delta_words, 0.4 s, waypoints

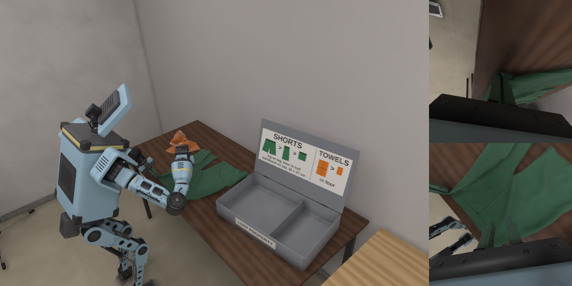R -273 1091 1458, -4 91 42, 99 -1 12, 25. L -517 1233 1610, 56 82 -13, 67 -35 66, 4. Base. Camera 1267, -5 53 85, 100 9 0

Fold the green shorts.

R right 0 L left 10 near 10 tipaway 0 open 2 B513500500
